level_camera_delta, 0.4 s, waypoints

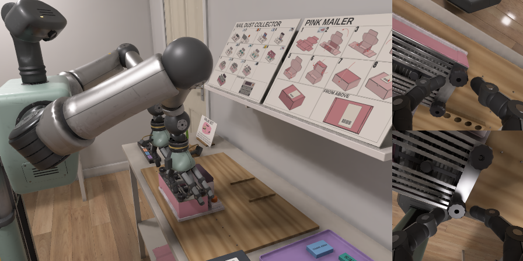R -67 496 856, 0 100 0, 76 0 -65, 31, tips 0 -26 144, 23 102 129, 0 23 146, -23 102 129. L -149 495 1056, 0 100 0, -72 0 69, 31, tips 0 26 145, 23 -102 130, 0 -23 146, -23 -102 129. Base. Camera 614, -1 32 95, 100 4 0

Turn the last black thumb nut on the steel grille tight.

R500511500500444500504t500498501i500501500m500503501r500501500 L499511500501444499504t500501500i500499500m500497501r500500500 B500500500
